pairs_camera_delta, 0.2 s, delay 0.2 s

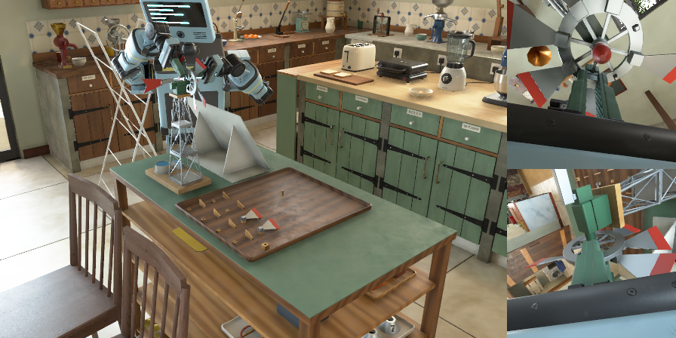R -262 -347 1786, 48 83 -30, -39 50 77, 0. L -236 -352 1802, -77 26 -58, 41 -50 -76, 12. Base. Camera 1692, -1 -92 -40

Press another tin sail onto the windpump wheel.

R: position x=+6 y=-2 z=+5 rotation rx=+0.3 ry=-1.2 rz=-0.7 | L: position x=-5 y=+1 z=-2 rotation rx=-0.1 ry=-0.3 rz=+0.0 grip=-12 | base forward=+0 left=+0 turn_left=+0.0
